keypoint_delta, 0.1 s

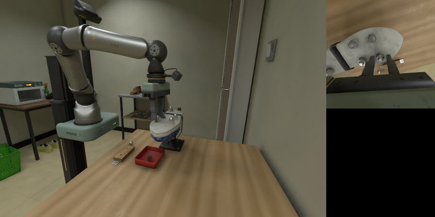R -20 162 531, 2 100 -3, -55 -1 -83, 30. Base. Camera 348, 0 25 97, 100 -1 0

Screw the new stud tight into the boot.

R503502497494500508496501507 B500500500
